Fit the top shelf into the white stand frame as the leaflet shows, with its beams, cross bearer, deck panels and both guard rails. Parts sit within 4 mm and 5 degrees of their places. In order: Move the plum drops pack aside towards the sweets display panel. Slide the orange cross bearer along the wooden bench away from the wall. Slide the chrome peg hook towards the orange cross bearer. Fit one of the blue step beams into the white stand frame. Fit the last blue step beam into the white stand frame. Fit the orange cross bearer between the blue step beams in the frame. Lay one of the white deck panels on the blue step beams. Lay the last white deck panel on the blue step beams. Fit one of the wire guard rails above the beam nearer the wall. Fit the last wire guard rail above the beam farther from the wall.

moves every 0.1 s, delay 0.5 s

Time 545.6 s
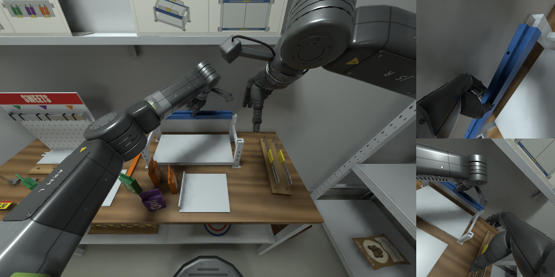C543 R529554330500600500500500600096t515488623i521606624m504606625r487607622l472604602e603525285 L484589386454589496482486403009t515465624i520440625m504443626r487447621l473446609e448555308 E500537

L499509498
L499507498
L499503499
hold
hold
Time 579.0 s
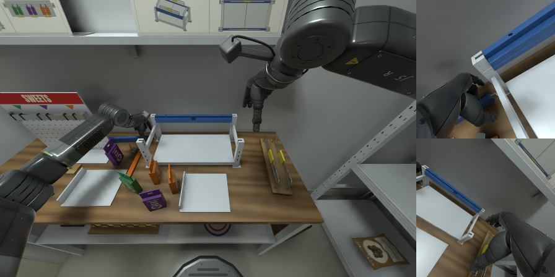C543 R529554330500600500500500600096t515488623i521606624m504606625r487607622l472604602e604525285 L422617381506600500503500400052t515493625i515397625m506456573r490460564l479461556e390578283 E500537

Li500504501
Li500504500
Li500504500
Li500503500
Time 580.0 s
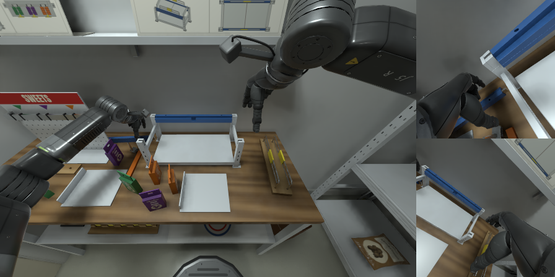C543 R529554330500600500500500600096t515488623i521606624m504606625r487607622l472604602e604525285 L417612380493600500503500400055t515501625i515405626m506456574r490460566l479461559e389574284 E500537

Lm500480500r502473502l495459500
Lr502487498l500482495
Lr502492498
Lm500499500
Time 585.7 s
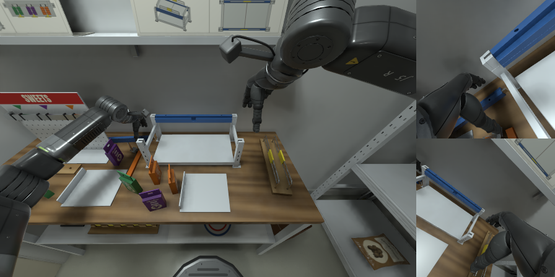C543 R529554330500600500500500600096t515488623i521606624m504606625r487607622l472604602e604525285 L417613380493600500503500400096t515512623i521394624m504394625r488393622l472396602e389574284 E500537

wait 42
L499498499500500501500t500489502i500505501m500506500r500506500l500504502
L497498500500500502500t500483502i500511501m500511500r500511500l500508504
L494497500500500504500t500484501i500512501m500512500r500511500l500508504
L492496500499499505500t500489500i500511500m500512500r500511500
L490495500499499506500t500490500i500511500m500512500r500511500l501506503
L489495501499499506500t500487500i500511500m500512500r500511500l501507503
L489495501500500506500t500487500i500511500m500512500r500511500l501510502
L490495501500500506500i500511500m500512500r500512500l500512501
L490495500500500506500t500500499i500501500m500501500r500507500l500510500e500493502
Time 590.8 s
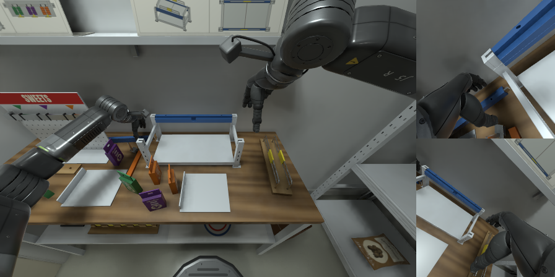C543 R529554330500600500500500600096t515488623i521606624m504606625r487607622l472604602e604525285 L415612380489599500503500400074t515495625i521407626m504406625r488405622l472404606e389574284 E500537

L490495500499499506500t501493498i500505499m500502499r500506500l500509499
L489496500499499506500t500499500i500504500m500503500l500500499
L489497501499500506500t500496500i500505500m500503500l500502500
L488498501499500506500t500502501i500501500
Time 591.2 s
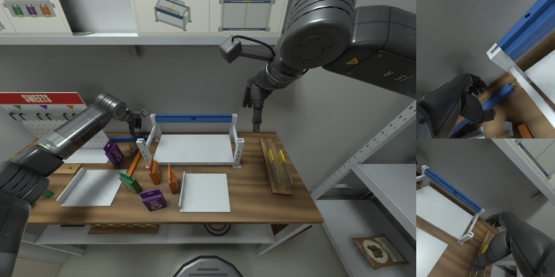C543 R529554330500600500500500600096t515488623i521606624m504606625r487607622l472604602e604525285 L410611381482598498504499400045t515481625i521421626m504421625r488419622l473414610e390573285 E500537

L487499501499500506500t500499500i500502500m500501500
L485501501499501506500t500502500i500499500
L484502501499501506500i500499500
L482504500498501506500i500499500m500501500
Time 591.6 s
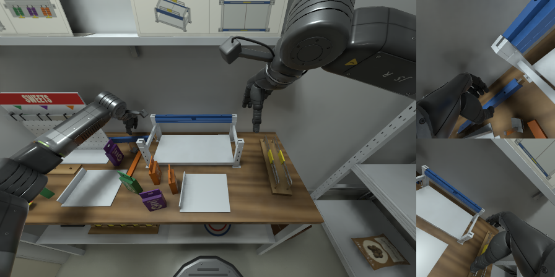C543 R529554330500600500500500600096t515488623i521606624m504606625r487607622l472604602e604525285 L405610381473596497505498400036t515477624i521427625m504426625r488427622l473423609e390571286 E500537

L481505500498502506500
L481506501498502506500
L481506501498502506500
L481506501498502506500
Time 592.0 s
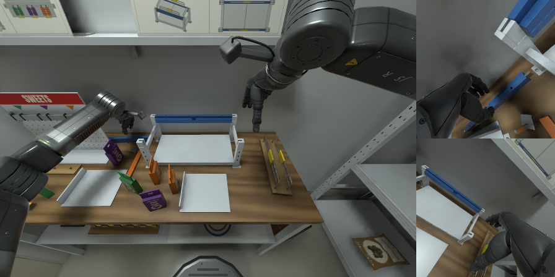C543 R529554330500600500500500600096t515488623i521606624m504606625r487607622l472604602e604525285 L399610382466594496505497400035t515478624i521428625m504427625r488427622l473425609e390570286 E500537

L481506500498502506500
L481506500499502506500
L482506500499502506500
L485504500499501505500
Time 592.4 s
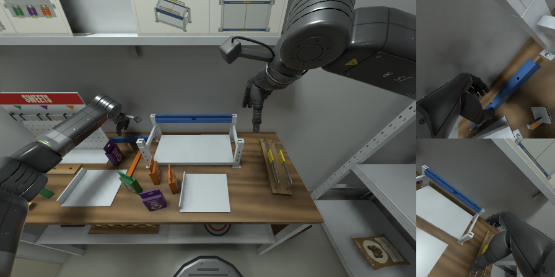C543 R529554330500600500500500600096t515488623i521606624m504606625r487607622l472604602e604525285 L391612383458590494503494400036t515479624i521427625m504428625r488427622l473425609e390570286 E500537

L490502500499501504500
L496500500
hold
hold
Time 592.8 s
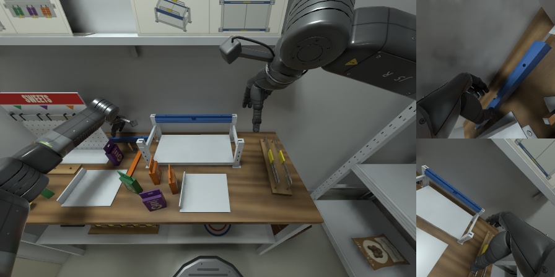C543 R529554330500600500500500600096t515488623i521606624m504606625r487607622l472604602e604525285 L384615383451587493501492400036t515479624i521427625m504428625r488427622l473425609e390571286 E500537

L501504499
L501511499
L501519499
L501522499
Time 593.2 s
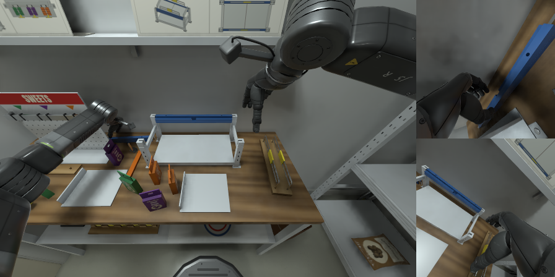C543 R529554330500600500500500600096t515488623i521606624m504606625r487607622l472604602e604525285 L379617384447584492500491400036t515479624i521427625m504428625r488427622l473425609e390571286 E500537

L501518499
L501511499e501502501
hold
L500500498
hold
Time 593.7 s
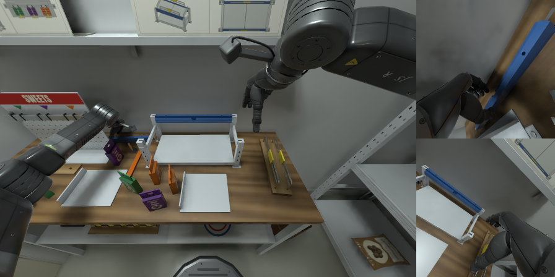C543 R529554330500600500500500600096t515488623i521606624m504606625r487607622l472604602e604525285 L379621384447584492500491400036t515479624i521427625m504428625r488427622l473425609e391573286 E500537

Lt500498500i500503500m500502500r500503500l500502500
Lt500496500i500505500m500504500r500506500l500504500
Li500505500m500504500l500504500
Lt500496500i500505500m500504500r500506500l500505500
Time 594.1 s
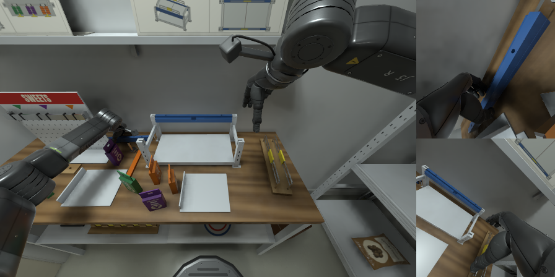C543 R529554330500600500500500600096t515488623i521606624m504606625r487607622l472604602e604525285 L379626384447584492500491400036t515479624i521428625m504428625r488427622l473425609e391574286 E500537

Lt500497500i500505500m500504500r500506500l500505500
Lt500497500i500506500m500504500r500506500l500505500
Lt500497500i500501499m500505500r500506500l500505500
Lt500501500m500505500r500506500l500505500
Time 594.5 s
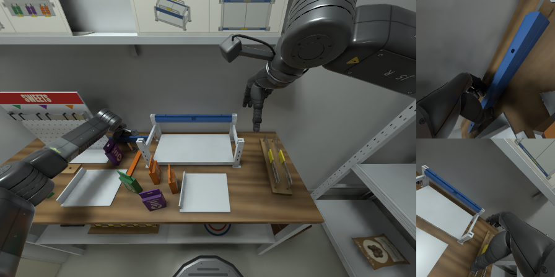C543 R529554330500600500500500600096t515488623i521606624m504606625r487607622l472604602e604525285 L379626384447584493500491400033t515477624i521429625m504430625r488430622l473427609e391574286 E500537

Lt500496499i500505499m500500499r500502500l500505500
Lt501486496i500510498m500502498
Lt502477493i500513497m500504498
Lt502475492i500514496m500506498
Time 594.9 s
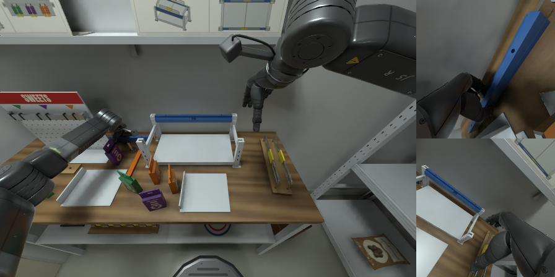C543 R529554330500600500500500600096t515488623i521606624m504606625r487607622l472604602e604525285 L379626384447584493500491400025t515473624i520434626m504435625r488437622l473433609e391574286 E500537

Lt501484495i500511497m500504498
L501496500t501483494i500513496m500505498
L501492500t502480494i500514496m500506498
L501482500t501482494i499513496
